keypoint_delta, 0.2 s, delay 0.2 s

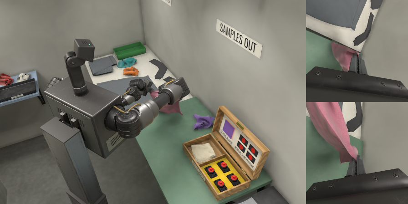R 52 1179 1549, 34 66 67, 48 -74 47, 3. L -117 1171 1650, 44 68 58, 55 -72 43, 2. Base. Camera 1376, -6 61 79, 100 9 0

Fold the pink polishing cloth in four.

R493530491491512489488521486 L491524489489520486493511488 B500500500
